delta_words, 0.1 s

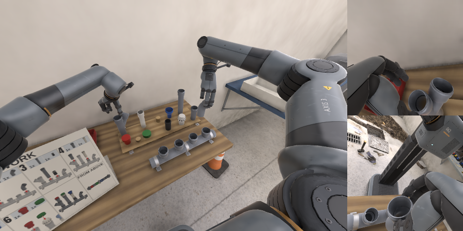R 166 334 483, -1 100 1, -19 0 -98, 39, tips 16 19 123, 26 75 125, 6 74 124, -13 42 57. L -327 420 505, 0 100 -1, 91 0 -42, 64, tips 17 -6 123, 27 -87 125, 6 -87 125, -13 -40 67. Base. Head -19 41. Camera 613, 0 66 75, 100 0 0

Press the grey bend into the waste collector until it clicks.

R right 22 down 20 near 11 tipnear 1 ccw 15 close 14t506545482i498475493m500477491r500501500 L right 0 open 1t500499500i500499500m500500500r500500499 B500500500
